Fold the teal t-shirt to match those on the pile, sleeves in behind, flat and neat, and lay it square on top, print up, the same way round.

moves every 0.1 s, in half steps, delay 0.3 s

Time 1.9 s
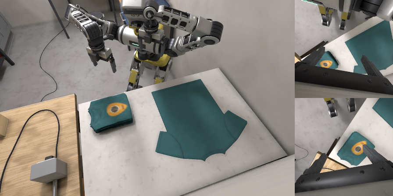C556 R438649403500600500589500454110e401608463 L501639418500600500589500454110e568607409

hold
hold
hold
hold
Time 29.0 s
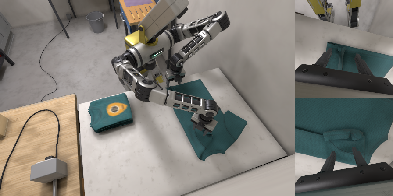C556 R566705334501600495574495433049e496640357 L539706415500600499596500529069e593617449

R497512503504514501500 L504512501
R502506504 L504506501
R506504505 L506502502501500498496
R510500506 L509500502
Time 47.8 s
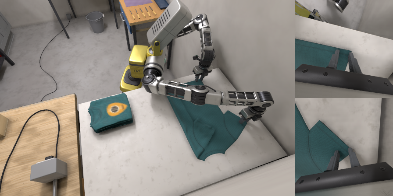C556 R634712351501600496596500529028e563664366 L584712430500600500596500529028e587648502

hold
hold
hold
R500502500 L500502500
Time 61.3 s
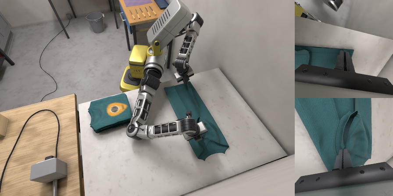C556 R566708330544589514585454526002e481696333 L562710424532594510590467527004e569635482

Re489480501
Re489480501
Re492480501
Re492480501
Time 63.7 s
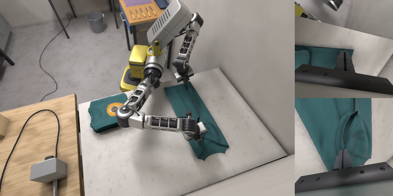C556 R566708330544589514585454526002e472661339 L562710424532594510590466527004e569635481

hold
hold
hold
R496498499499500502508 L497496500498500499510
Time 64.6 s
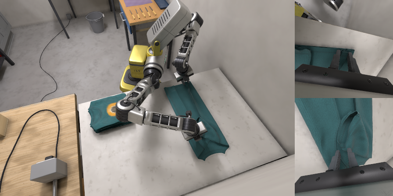C556 R565707329541590513586457526022e472655341 L561709423531595509591468527022e570635482

R487478497496504520500 L487478494495500515500
R490472499496512523504 L490472494496500517504e511500518
R496466502497518524500 L495468496493500520500e514502523
R502464504497522524504e542456513 L500468497493500523504
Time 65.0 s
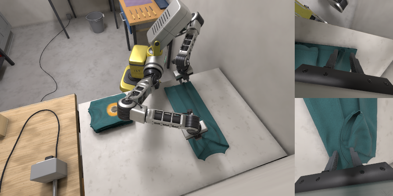C556 R561704328529595509592469526036e475651341 L558705422522597506593477528036e571635484

R511466509497524524500e551450518 L506468500493500523500
R516468512497524521500 L508472499493500520500
R513482509498516511500 L507484498497500513500
R505494504499506504500
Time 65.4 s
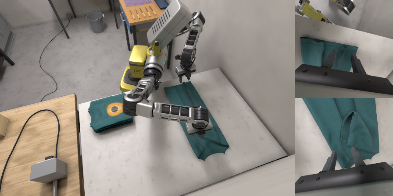C556 R562697329512599504598487512044e485642343 L557698422506600502596494529044e575637489

hold
hold
R519502509502514501500 L499504502
R538502517500528503500 L499506502500500500503
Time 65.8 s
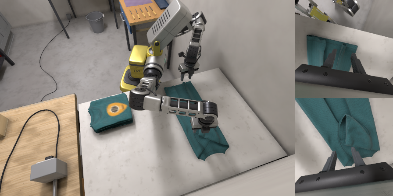C556 R563694331507600502600493505044e489638345 L558696421500600500596500529044e577638491

R546504524500534503500 L502508501
R544504522500534503500 L500508500
R541506520502532504500e547486509 L497508500
R538508520500532503503e543498500 L497510500
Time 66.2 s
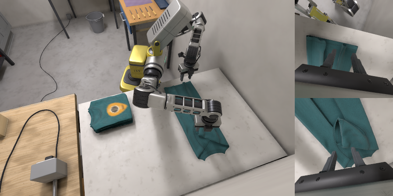C556 R570695334505600501599495488044e496635347 L558697422500600500596500529047e578639491

R535510517500530503500e535506496 L497510500
R534510516500530503500e535508496 L499510502
R531510516500530503500e532508496 L500510500500500500503
R527510515499530502500e528508498 L500512500
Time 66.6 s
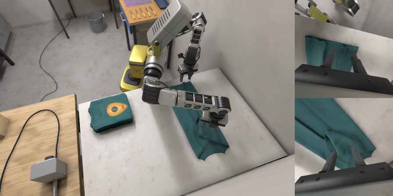C556 R578696338502600501594498465047e506633348 L558699422500600500596500529047e578639491

R524510513500528500500e524504503 L497512500
R522510511500528500500e523504501 L499512502
R521512510500528500500e521502503 L500510500
R516514509500526500500e517506499 L500512500
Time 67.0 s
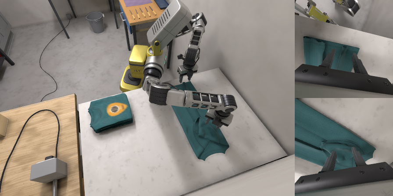C556 R584698341501600500584500445047e512635348 L557702422500600500596500529050e578640490

R513516509500526500500e512512495 L499514502
R512518508500528500500e511510496 L499516502
R510522506500530500500e513504501 L500516500
R509524508500530500500e511506496 L500518500
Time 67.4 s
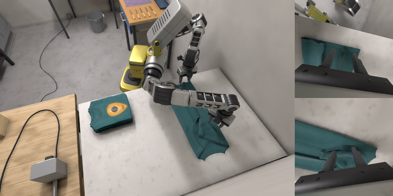C556 R588701343500600500571500430047e516636347 L557704422500600500596500529050e579641490

R508526507500528500500e509512492 L497518500
R507526504500524500500e508512494 L497518500
R505518504501518498500 L500514500
R503512503501512498500 L500508500
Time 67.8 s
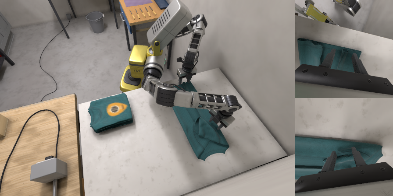C556 R590706344500600500554500416047e519638347 L557708422500600500596500529050e580642490

R499506502
R494502500500502500497 L498502499500498500497
R490500499500500500500 L496502499
R484500497 L494500498500500500496
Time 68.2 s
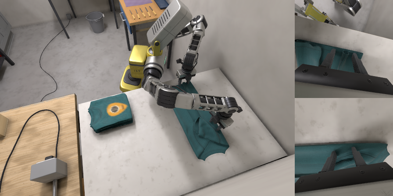C556 R590709345501600500545500411047e520639346 L557710422500600500596500529050e580642489

R478500494 L494500498
R474500493 L494500498500500500497
R471500494 L491500498
R470500492500500500503 L490500496500500500496
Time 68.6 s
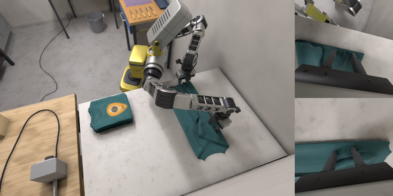C556 R587709344501600500545500411044e516639345 L556710422500600500596500529044e580642488

R468500491 L490500496
R465500491 L490500496500500500497
R463500491499500502497 L490500496
R464500490 L489500498500500500496
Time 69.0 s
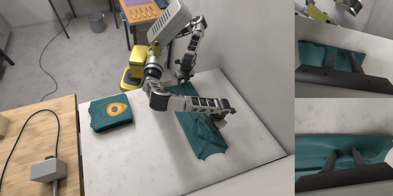C556 R581709343501600500545500411047e510640343 L554710421500600500596500529037e579642487

R465500491 L490500496
R464500490 L490500496500500500497
R467500490 L491500498
R468500491 L491500498500500500497
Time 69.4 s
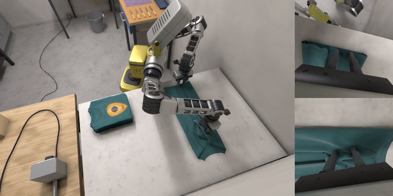C556 R573709341501600500545499411044e502642341 L552710420500600500596500529030e578642486

R470500492502500501503 L491502498
R474500493 L491500498
R478500494500500500497 L494500498
R481500497 L496500499
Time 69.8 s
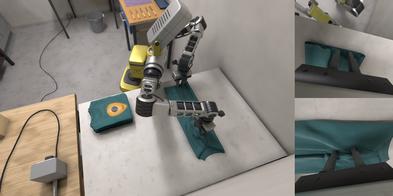C556 R566709339501600500545500411047e494645340 L550710420500600500596500529024e577642485

R486500498
R490500499499500502509 L498500499500500500497
R494494500 L498494499
R497486503 L501488498
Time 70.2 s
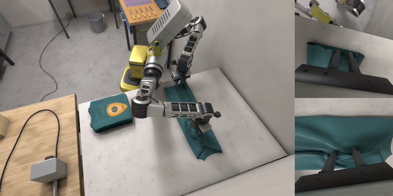C556 R562709338501600500545500411047e490646340 L549710419500600500596500529024e577642484

R499476504 L503478497
R500468503 L504470495e492486506
R500458503 L503462497
R499454504 L505458497500500500503
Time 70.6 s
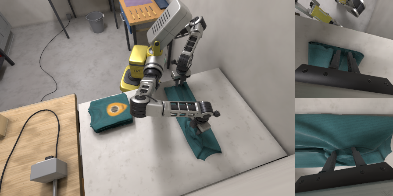C556 R561707339500600500545500411046e489645341 L549708419500600500596500529021e577641484

R499450504 L507454495
R499454504 L505456497
R499470504 L503474497
L501492498
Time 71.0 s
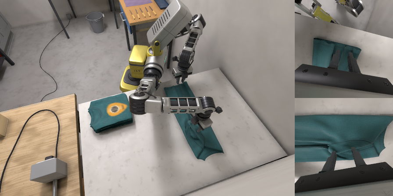C556 R561697340500600500545500411046e489642343 L550699418500600500596500529024e575638486

hold
hold
hold
hold
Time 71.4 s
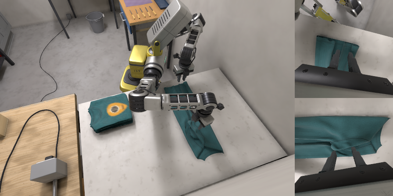C556 R561693340500600500545500411046e489640344 L550696418501600500596499529024e574637486

R512510492500504500513 L508510499500500500490
R523518486500506500524 L517518499500500500484
R527524484502508501500 L521522500
R523522486500508500508 L518520500499500502493
R520522489500508500500 L516520500
R519522490500508500500 L516520500e506504502
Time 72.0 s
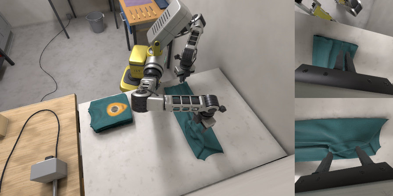C556 R565696338500600500542500409070e493640343 L553699418500600500596500529007e576639486

R518522492 L513520501
R512522495500504500500 L511520502
R511522496501506498500 L510520504
R508522497501506498503 L509518502
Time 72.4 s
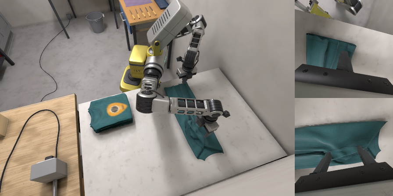C556 R569701335500600500537500407078e497640342 L556703418500600500596500529000e578641487

R507524498 L507518501
R506524500500502500500 L507518501
R504524498 L506518502
R503522500498502499497 L503518503
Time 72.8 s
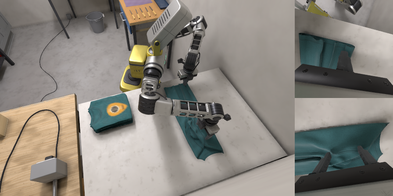C556 R571706335500600501534501406081e500642341 L558707418500600500596500529000e579643487

R500514500498502499496
R500504500 L500504500
R500500500500500500503
hold
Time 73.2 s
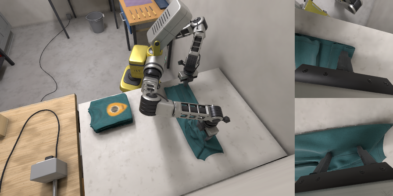C556 R571710335501600500533500405077e500643341 L559710419500600500596500529000e580644487

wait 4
R504500501 L504500501
R509500502 L507500501
R513502503 L509500502
R513502503 L509500502
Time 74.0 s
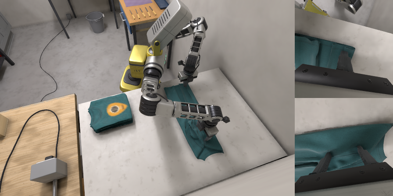C556 R571710335501600500533500405080e501643341 L559711419500600500596500529000e580644487

R511500502 L509502502500502500500
R511500502 L507502501
R510500504 L506500502
R510502504 L507500504
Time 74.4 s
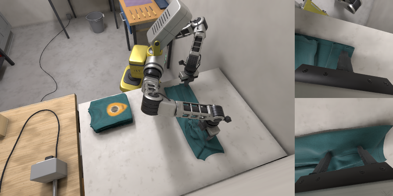C556 R574711335500600500533500405080e503642341 L561711419500600500596500529000e581645488

R513500503 L509500502
R513502503 L509502502
R510502504 L509502502
R510500504 L507502504501500498500
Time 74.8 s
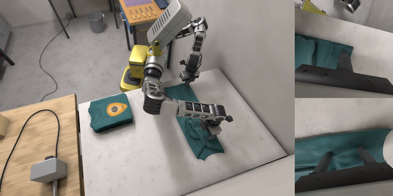C556 R576711336500600500533500405080e506641342 L562711419500600500596500528000e582645489

R513500503 L509502502
R513500503 L509502502
R510502504500500503500 L509502502
R510502504 L507502501
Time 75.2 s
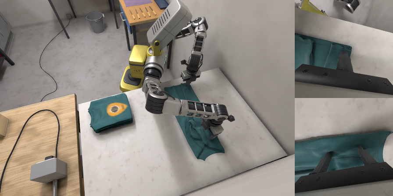C556 R579711337500600500533500405080e508641342 L564711420500600500596500528000e582645489

R511502502500502500500 L507502501
R511500502 L506502502
hold
L502500501
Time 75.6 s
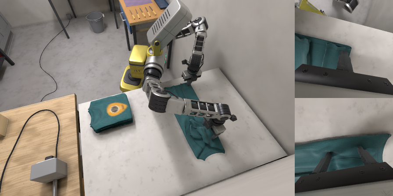C556 R581711337499600500532501405080e512640343 L566711420500600500596500528000e582646490

hold
hold
R507502504
R515502505 L503500500
R519502506500498500500 L504502501
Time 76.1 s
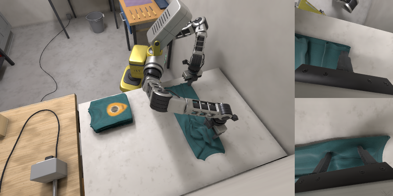C556 R582711338500600500532500405080e512640343 L566711421500600500596500528000e583646490

R516500506
R515500505
R512500505 L502500501
R510502504
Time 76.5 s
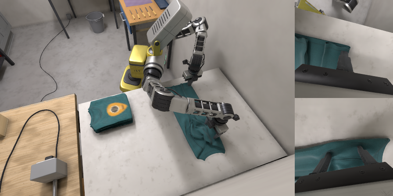C556 R585711339499600500533500405080e516640344 L567711421500600500596500528000e583646490

R509500502
R507500501
hold
R502494501 L500496500
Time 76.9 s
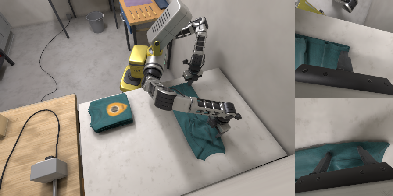C556 R587711339500600500533500405080e518640345 L567711421500600500596500528000e583646490

R500488500 L500490500500498500510e495490503
R500478500 L500480500499498502507e493488505
R497472500 L500476500
R497470500 L500474500500500500505
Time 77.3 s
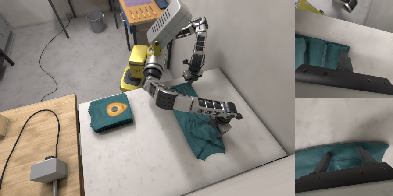C556 R588711340500600500533500405080e518639345 L567711421500600500596500529000e582645491

R498470499 L498476499500500500507
R494472498 L496478499
R491474498 L493480499500500500504
R485474495 L490482496
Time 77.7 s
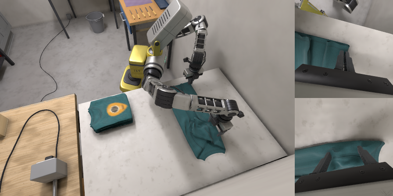C556 R588705340500600500533500405080e517638346 L567705421500600500596500529011e581643491

R480474493 L488482495500500500503
R475474492 L485482495
R471474491 L483484496500500500504
R468474491 L478484494
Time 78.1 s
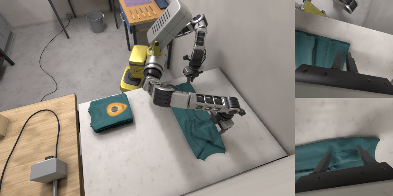C556 R585699339500600500533500405080e513637346 L565701420500600500596500529018e580642491

R468476491 L480484493
R480486493 L487490497
R491496498500500500500 L496498499
R500500500
